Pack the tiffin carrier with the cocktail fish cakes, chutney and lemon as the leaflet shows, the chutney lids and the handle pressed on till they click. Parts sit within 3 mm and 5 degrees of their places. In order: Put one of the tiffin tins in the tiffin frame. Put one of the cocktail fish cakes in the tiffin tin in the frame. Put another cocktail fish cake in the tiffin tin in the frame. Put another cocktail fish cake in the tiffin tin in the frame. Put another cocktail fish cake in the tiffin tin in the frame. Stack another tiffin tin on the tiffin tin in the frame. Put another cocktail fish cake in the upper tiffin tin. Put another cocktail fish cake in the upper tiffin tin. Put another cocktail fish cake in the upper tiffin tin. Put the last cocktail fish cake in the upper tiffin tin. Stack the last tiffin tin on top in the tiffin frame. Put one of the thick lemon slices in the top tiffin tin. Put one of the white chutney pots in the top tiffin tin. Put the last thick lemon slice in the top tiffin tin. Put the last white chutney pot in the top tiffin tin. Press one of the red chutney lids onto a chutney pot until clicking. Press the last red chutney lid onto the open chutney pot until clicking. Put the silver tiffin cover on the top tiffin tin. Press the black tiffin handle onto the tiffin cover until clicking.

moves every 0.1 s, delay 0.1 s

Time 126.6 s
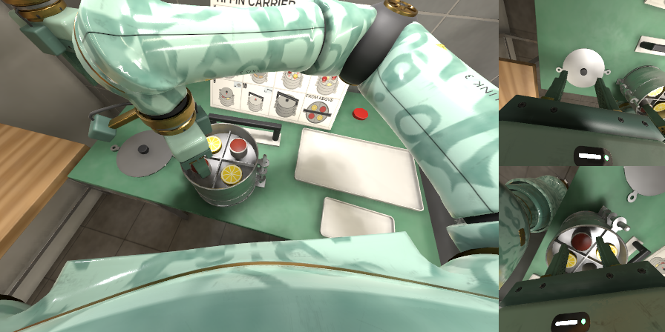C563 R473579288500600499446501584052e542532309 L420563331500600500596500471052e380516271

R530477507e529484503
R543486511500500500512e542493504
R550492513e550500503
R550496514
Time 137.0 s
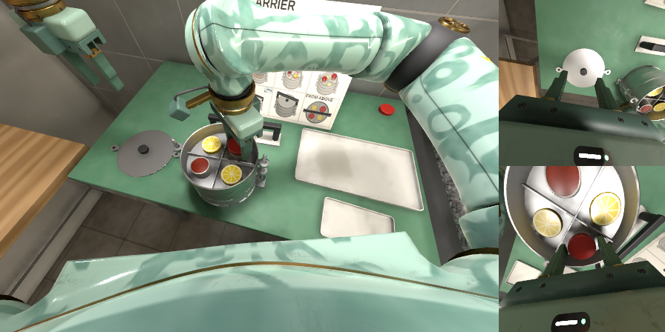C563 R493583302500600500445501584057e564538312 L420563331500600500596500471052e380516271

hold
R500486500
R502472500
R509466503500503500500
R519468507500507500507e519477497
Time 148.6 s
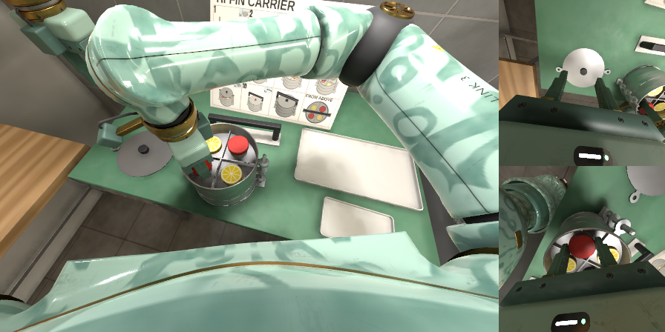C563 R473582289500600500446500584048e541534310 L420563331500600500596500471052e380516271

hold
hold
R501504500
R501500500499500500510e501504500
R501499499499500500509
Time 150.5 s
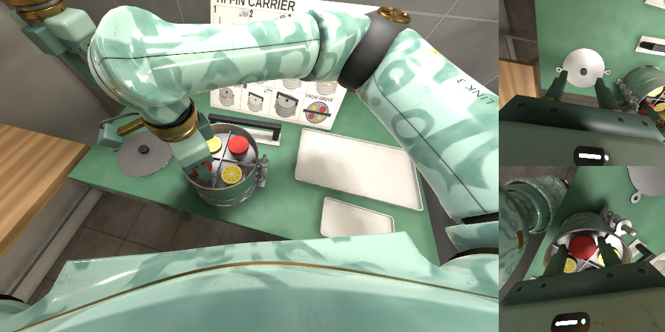C563 R473582288501600498446502584057e541535309 L420564331500600500596500471052e380516271

R511473512501506500500 L501508491500498500500
R521477525500511500477 L501518483500496500500
R527484534499513500500 L502531479500494500500
R529491537500513500500e532497503 L502540476500493500500
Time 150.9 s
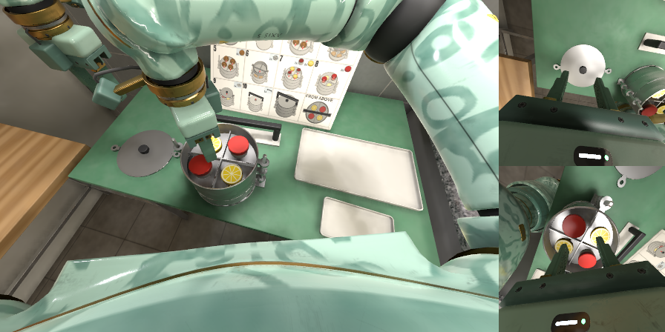C563 R479571296500600499456501590037e547525310 L420570327500600500597500475048e378518269

R530495538500513500500e532502502 L501544477500493500500
R530497538500513499500e531502501 L501542479500494500500
R531499539500513499500 L501535484500495500500
R531500539501514499500 L500526490500496499500
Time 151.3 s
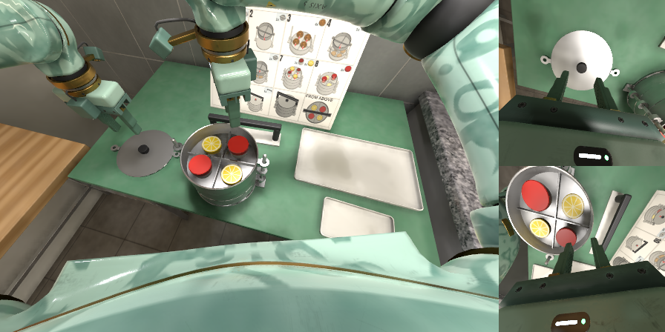C563 R492569313500600499475501597034e562525311 L421588317500600500599500485048e373526264

R530501539501514500500 L500513495
R530502538501513500500 L500504498
R530504538500513500500
R530505538500513500500
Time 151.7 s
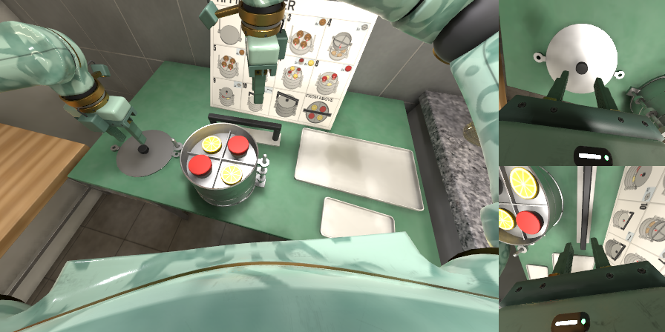C563 R506569331500600499495501600034e573526310 L421594315501600500599499488048e371529262

R529508537501513499500
R527511534501513499500
R521513526501511500500
R513514517501507500500
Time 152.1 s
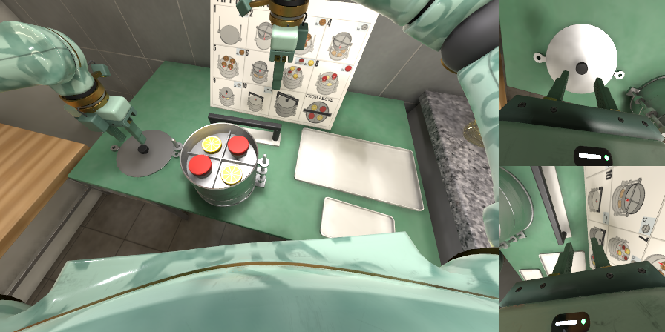C563 R518574346500600499515501599034e578529309 L421594315501600500599499487048e371529262

R506509508
R501502501500501500500
hold
hold
R500500500
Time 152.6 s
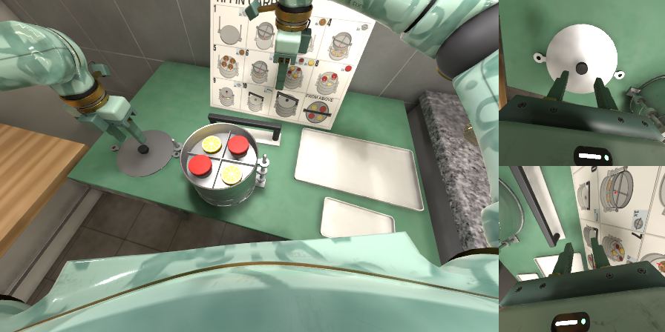C563 R520577350500600499520501598034e579531309 L421594315501600500599499487048e371529262

hold
L500504500
L500514500
L500521500
L500523500
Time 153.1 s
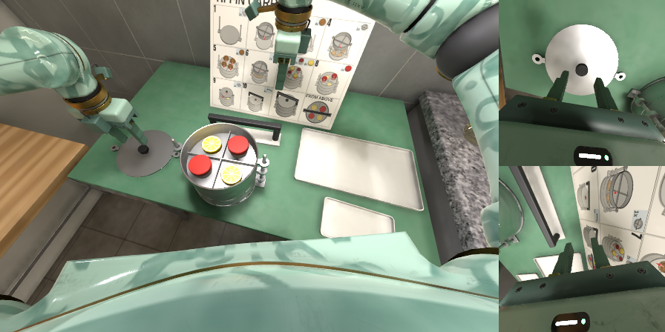C563 R520577350500600499520501598034e579532309 L420597316501600500599499487048e372531263

L500521499501499501500
L500517499
L500511499
L500505499
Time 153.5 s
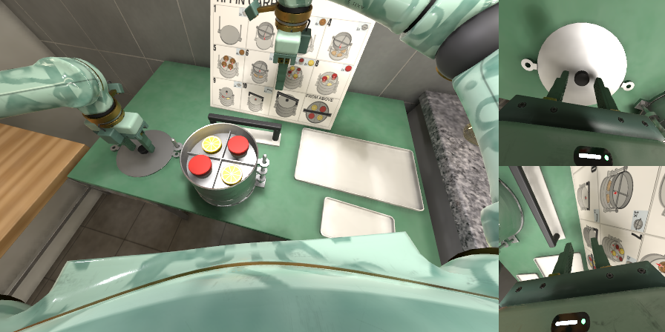C563 R520577350500600499520501598034e579532309 L420606316500600501599500488048e372535264

hold
hold
L501499500500500500468
hold
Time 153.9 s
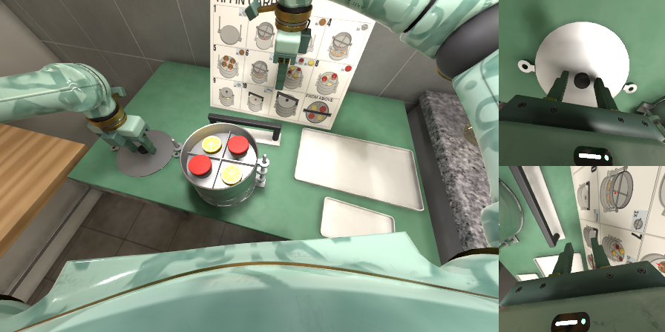C563 R520577350500600499520501598034e579532309 L420607316500600501599500488048e372536264

hold
hold
hold
hold
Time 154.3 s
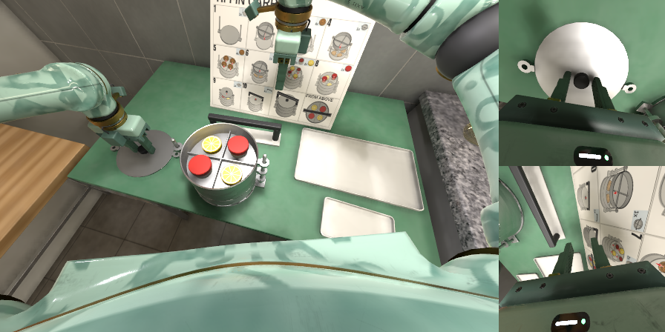C563 R520577350500600499520501598034e579532309 L421607316500600501599500488028e372535264

hold
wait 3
L500484499
L501468500
L505456503500501500500
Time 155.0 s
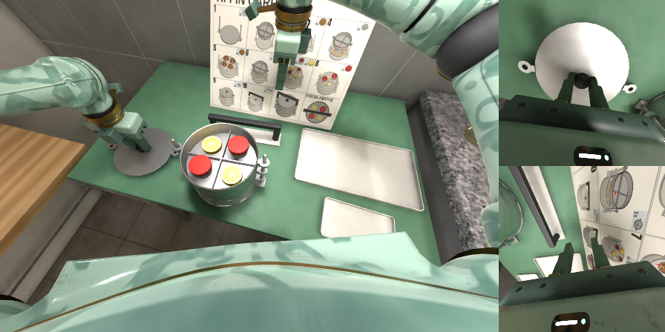C563 R520577350500600499520501598034e579532309 L421603316500600501599500488027e372534263

L510451506
L520453510500501500500
L529457514500502500500e520471522
Re501503499 L536462515e526472526
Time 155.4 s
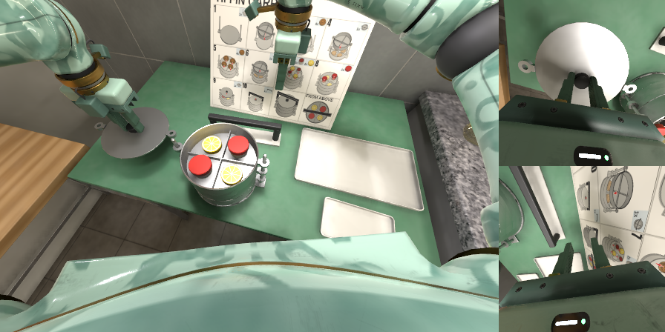C563 R520577350500600499520501598034e579532309 L427583319500600501599500487027e374526266

L541467514500502500500
L544473511
L547475509500501500500
L549479503500502500500
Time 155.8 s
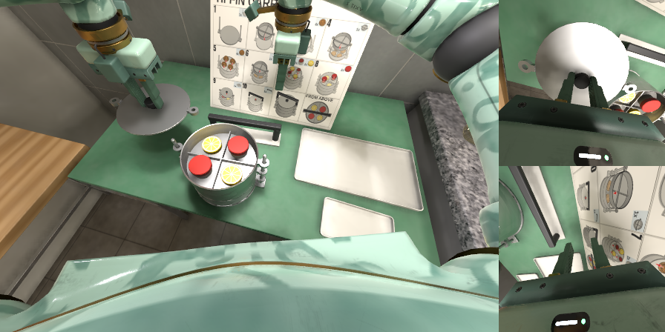C563 R520577350500600499520501598034e579533309 L446570325499600500599501484027e387515278

L551483499
L551487494501502499500
L551490489
L550495484500502499500
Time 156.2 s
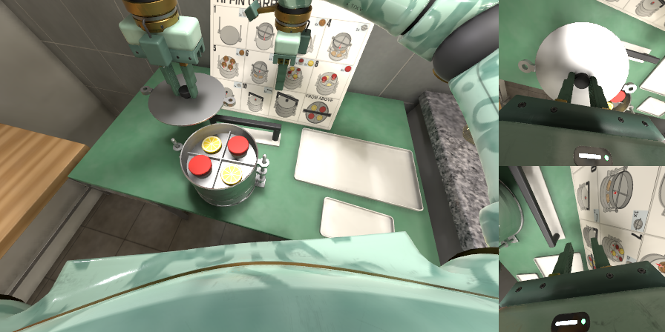C563 R520577350500600499520501598034e579533309 L468564324499600500598501482027e403507287

L546499481
L535506483500501500500
L523510487500501500500
L511507492500501499500
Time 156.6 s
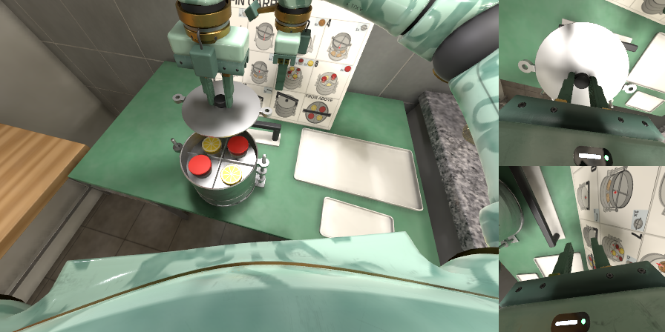C563 R520577350500600499520501598034e579533309 L486565317499600500598501480027e417503292

L503502497
hold
hold
L498494491
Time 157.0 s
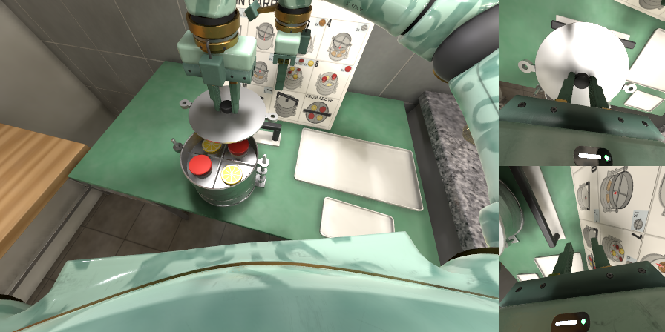C563 R520577350500600499520501598034e579533309 L488566316500600500598500479027e419504293

L496490482
L495495474
L494504470
L495510476
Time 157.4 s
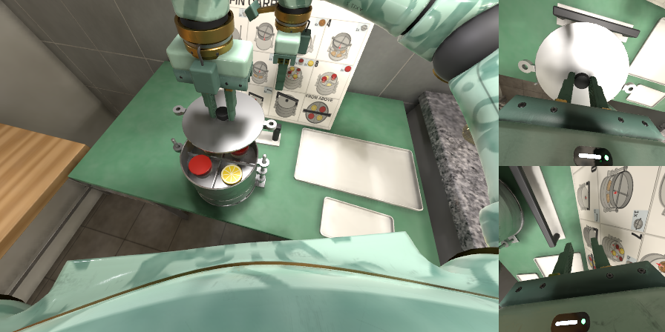C563 R520577350500600499520501598034e579533309 L486565307500600501598500479027e417501291

L497511485
L499507493
hold
hold
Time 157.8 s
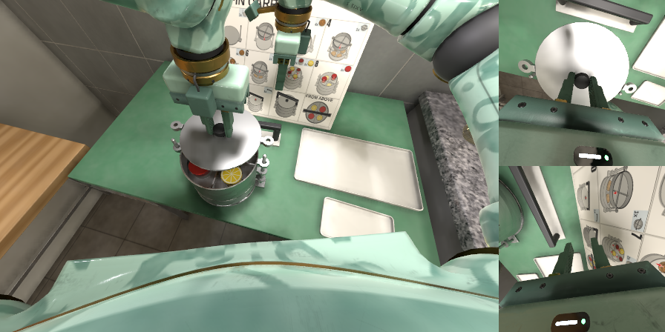C563 R520577350500600499520501598034e579533309 L485569302500600500598500479027e414502290

hold
L497499486500499500500
L495500476
L496501482
L498502494
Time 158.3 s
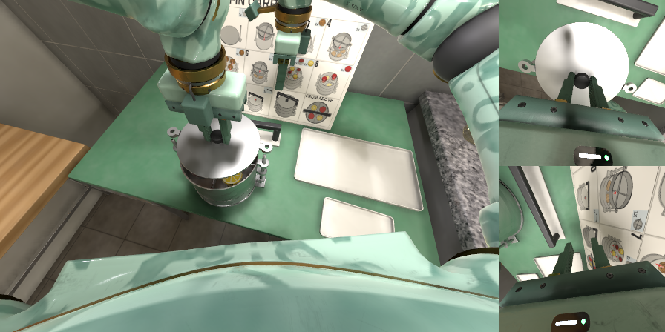C563 R520577350500600499520501598034e579533309 L484569296500600500598500480027e413501289

L500504500
L500505500500500501500e501507504
L500508499e500509505
L500512499e502509505
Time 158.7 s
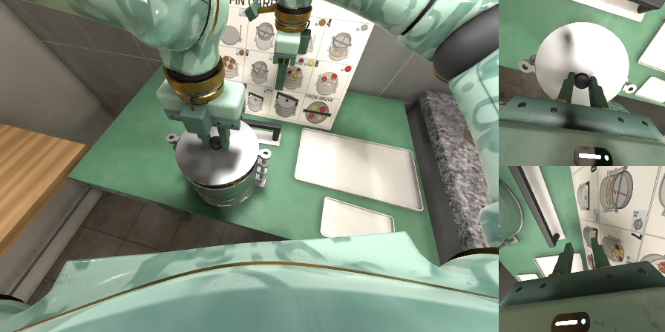C563 R520577350500600499520501598034e579533309 L483571295499600500598501480027e413502289

L500510499e501505503
L500507499500500500515
L500503499
hold
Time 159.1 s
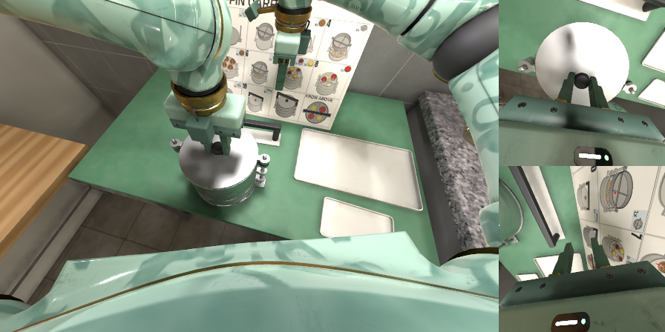C563 R520578350500600499520501598034e579533309 L483576295499600500598501480035e413505291

hold
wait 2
L500487500
L497474500
L484473498
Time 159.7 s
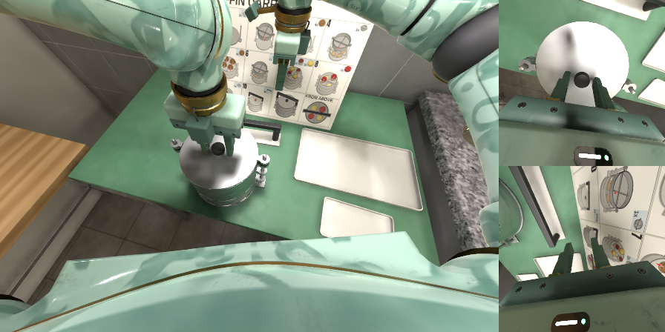C563 R520578350500600499520501598034e579533309 L483574295499600500598501480042e413504290

R499498498 L468480497500500499500
R493492494 L457489497
R486487488 L452496497
R477491479 L451500497
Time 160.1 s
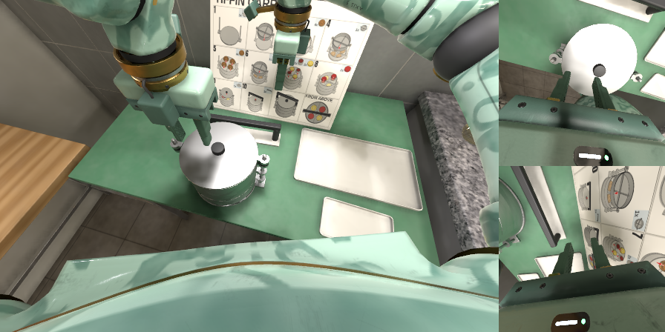C563 R519576349500600499520501598034e579532309 L471565294500600500598500480042e400501282

R469499473 L452503496
R467507471 L452506497
R468513472500500500500 L452508497500500500500
R470519474 L452509497
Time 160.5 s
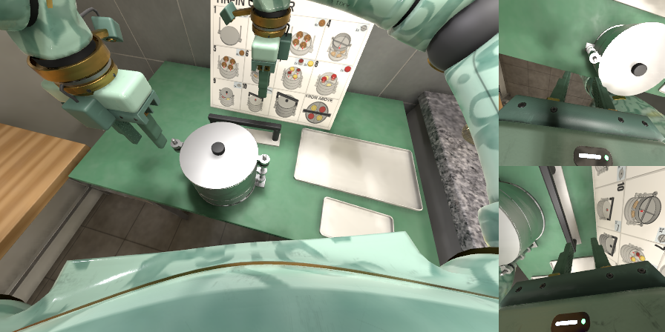C563 R507575338500600499520501598034e573529310 L450566293501600500598499480042e381507268

R473522477 L452511496
R482521485e488516502 L455514496
R491518491e494516501 L458516497
R497510496 L469517498
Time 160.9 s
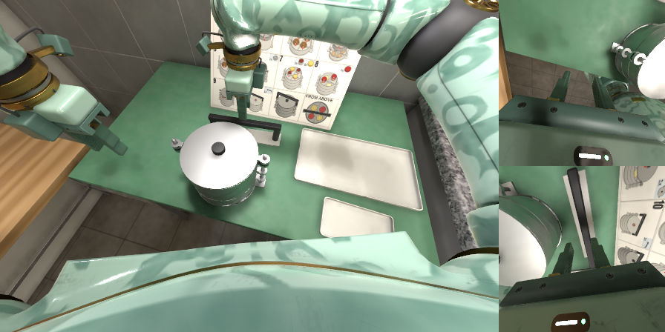C563 R496584329501600499520500598034e566534312 L429571292502600501598498480042e368518251

L481517498
L491511499
hold
hold
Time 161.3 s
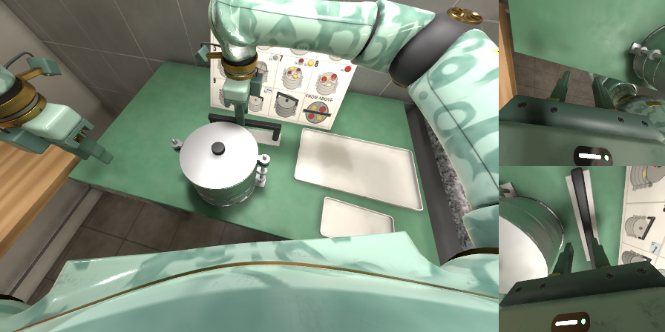C563 R495587328500600499520501598034e565536312 L420577292501600500598499480042e364525244

hold
hold
R502506507
R503512513
R502517509
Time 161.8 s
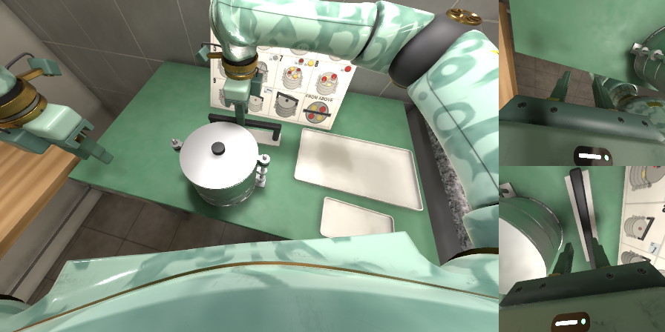C563 R495588329500600499520501598034e565537312 L420577292501600500598499480042e364525244

R501520503
R500519500
R500514500
R500508500
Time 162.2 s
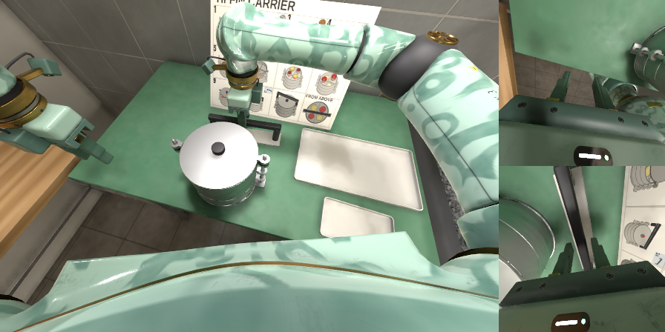C563 R496597332500600499520501598034e565543311 L420577292501600500598499480042e364525244

hold
hold
R500499500501500500466
hold
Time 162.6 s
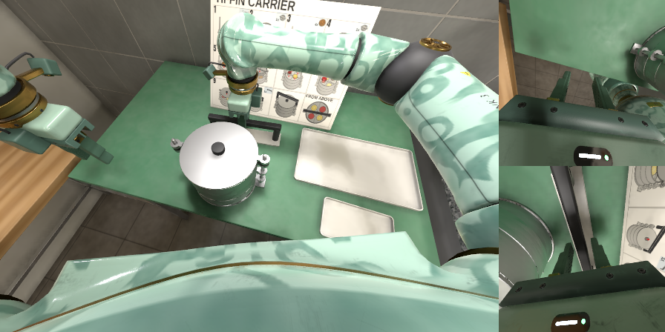C563 R496599332500600499520501598034e565544311 L420577292501600500598499480042e364525244

hold
hold
hold
hold
R500484499
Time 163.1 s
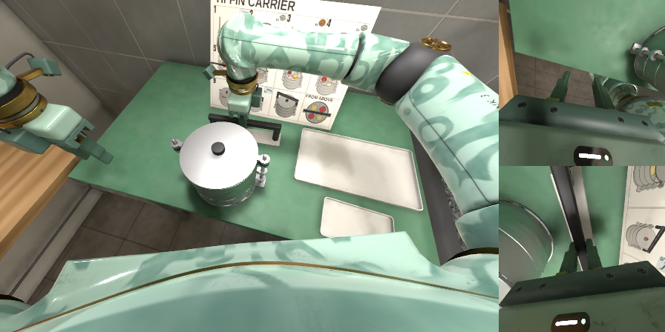C563 R495599332500600500520500598017e565544311 L420577292501600500598499480042e364525244

R500467497
R497457490
R494453482
R492452474499500499500
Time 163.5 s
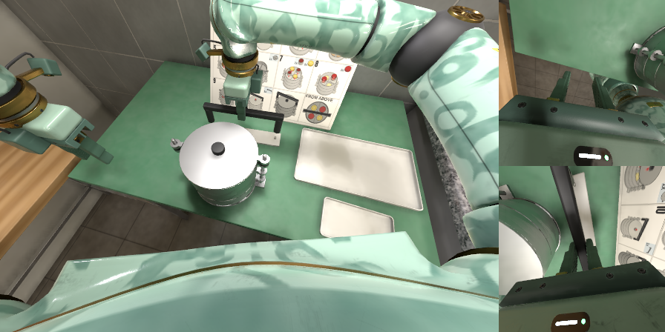C563 R494584329500600500520500598017e565536312 L419577292501600500598499480042e364525244

R490454470
R489457468e491467495
R489462467499500500500
R490475471
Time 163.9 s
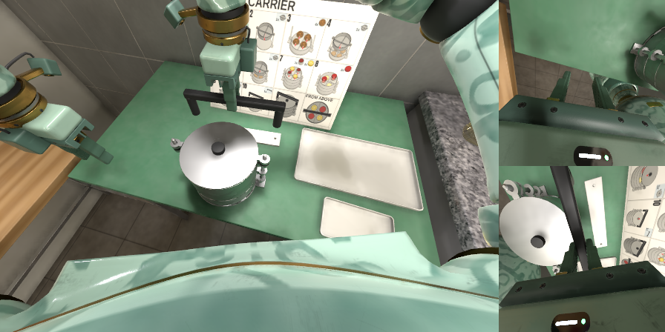C563 R491567318501600500520500598017e562519310 L420577292501600500598499480042e364525244

R492488478
R496496488
R499499496
hold
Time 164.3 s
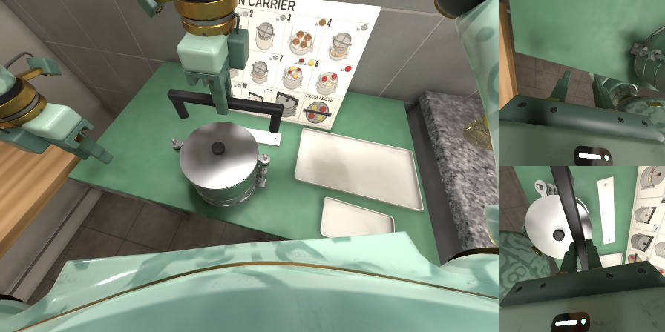C563 R488560309501600499520501598017e559512308 L420577292501600500598499480042e365525244

hold
R496501487
R492503476
R491503474
R492502477
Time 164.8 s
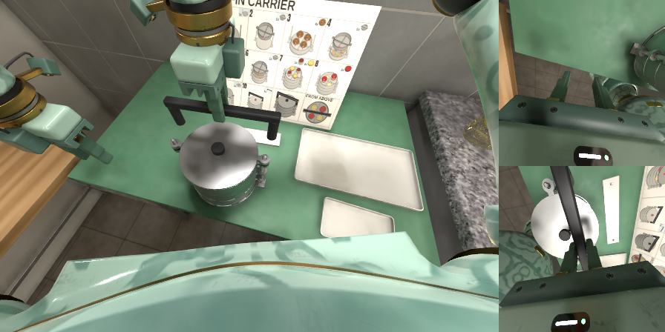C563 R486561303501600499520501598017e557511308 L420577292501600500598499480042e364525244

R494501483
R496501488500500501500
R498502493
R500503498
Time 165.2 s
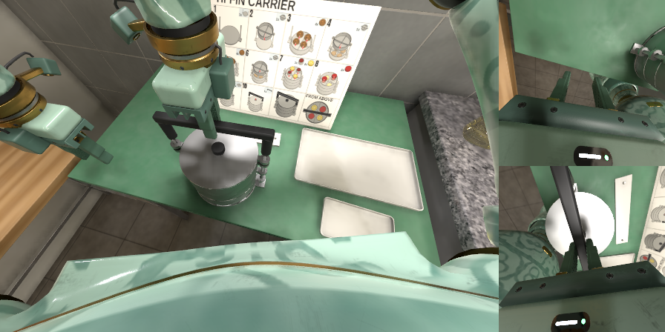C563 R483562296500600500520500598017e554510307 L420577292501600500598499480042e364525244

R500505500
R500508500
R500508499
R501506499
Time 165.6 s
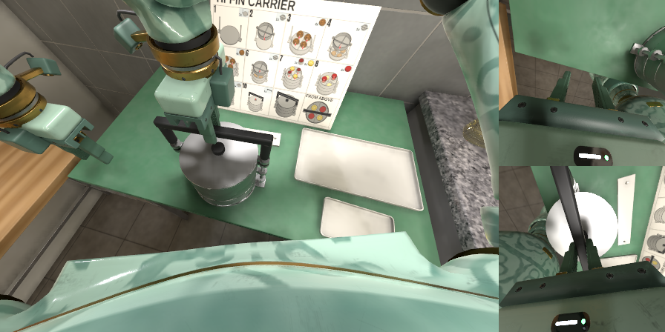C563 R483564295500600499520501598017e554512308 L420577292501600500598499480042e364525244

hold
R500502500
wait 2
R500504500
R500507500e501510503
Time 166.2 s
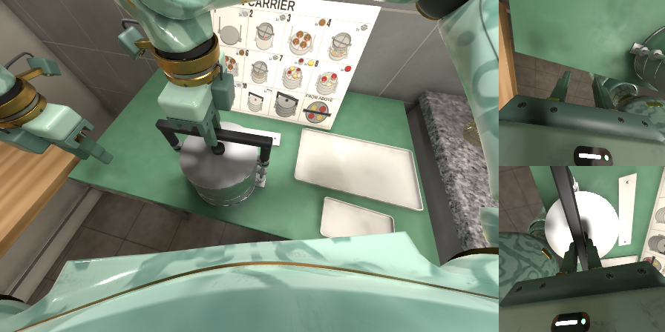C563 R483565295500600500520500598017e554512308 L420577292501600500598499480042e364525244

R500509500
R500511500
R500511500
R500510500
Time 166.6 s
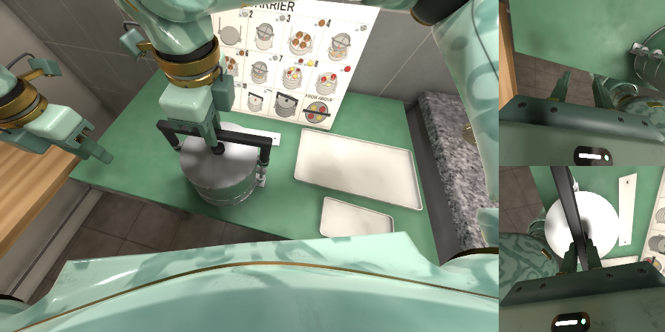C563 R482566296500600500520500598017e554514309 L419577292501600500598499480042e364525244

R500506500
R500501500
R500498500
R500496500
hold
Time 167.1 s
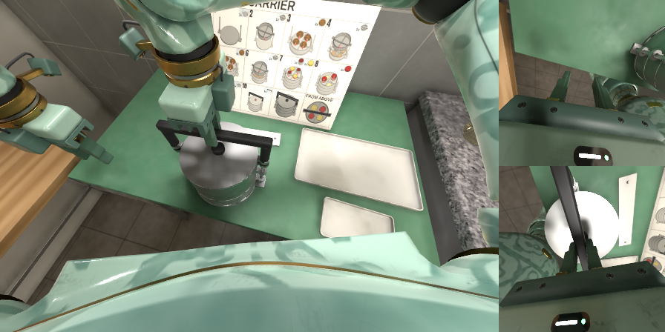C563 R483566295500600500520500598017e554513308 L420577292501600500598499480042e364525244

hold
R500498499
R500499499500500500523
hold
R500500499
hold
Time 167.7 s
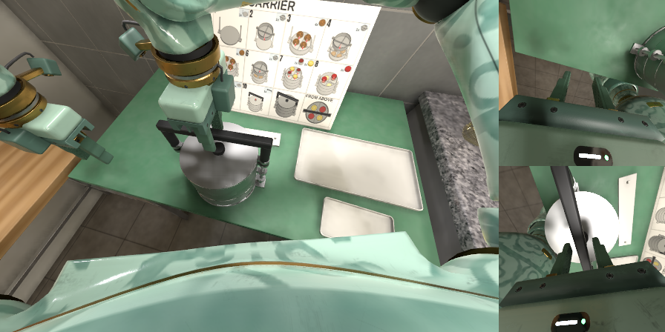C563 R483566295500600500521500598040e554513308 L420577292501600500598499480042e364525244

R500498500
R500485500
R502471499
R512464497
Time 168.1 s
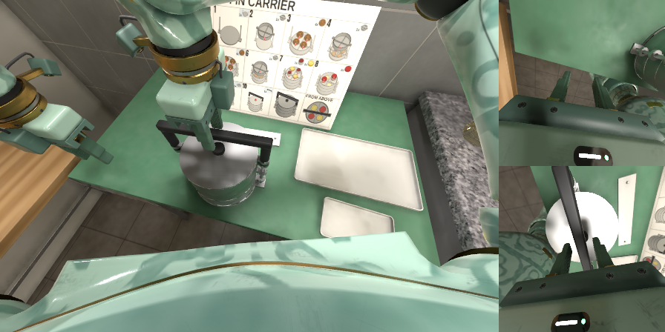C563 R482563295500600500520500598040e554511308 L420577292501600500598499480042e364525244

R525463494
R537468493e535481491
R545476491
R550485490499500499500
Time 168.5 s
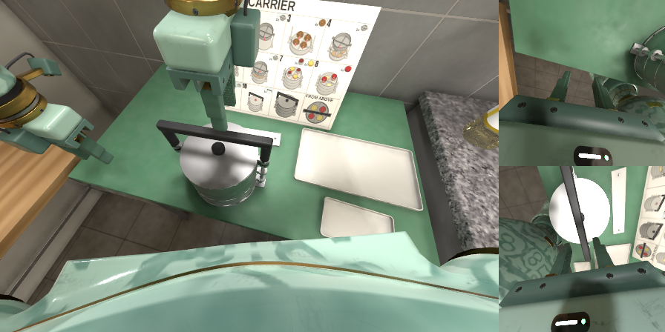C563 R492548293499600500520500598040e564501304 L420577292501600500598499480042e364525244

R549493491
R538504493
R525512495
R512510497
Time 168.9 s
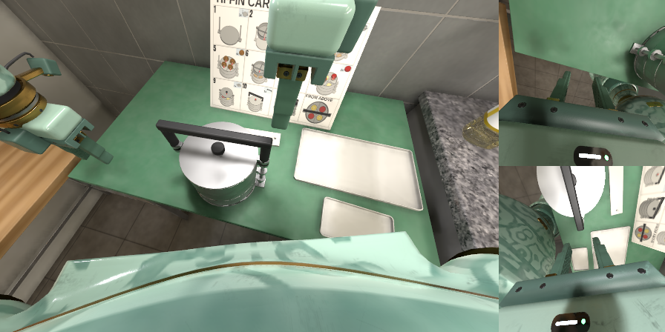C563 R512545290499600500520501598040e583499299 L419577292501600500598499480042e364525244

hold
hold
hold
hold
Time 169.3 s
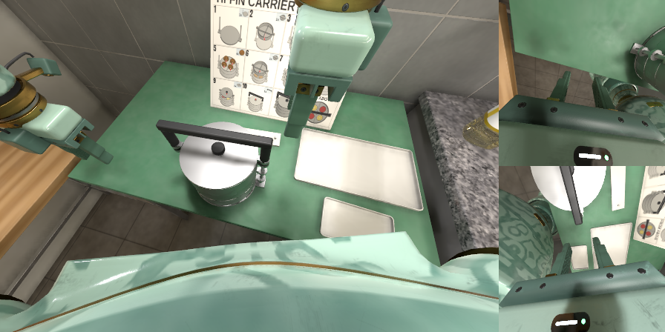C563 R515547289500600499520501598040e586501299 L420577292501600500598499480042e364525244

hold
hold
hold
hold
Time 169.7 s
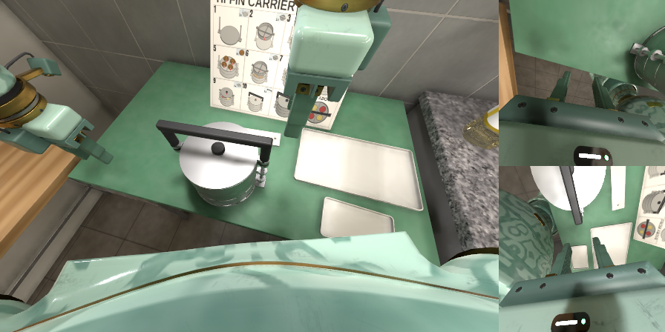C563 R515547289500600499520501598040e586501299 L420577292501600500598499480042e364525244

hold
hold
hold
hold
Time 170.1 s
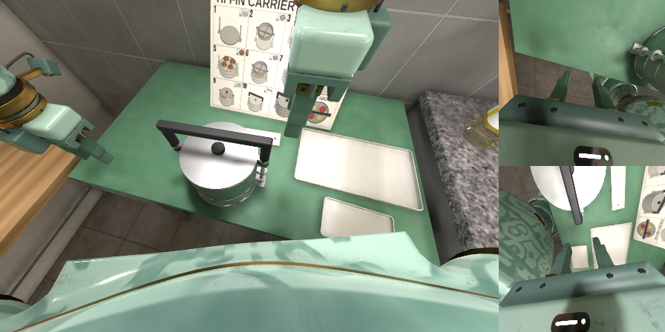C563 R515547289500600499520501598040e586501299 L420577292501600500598499480042e364525244

done
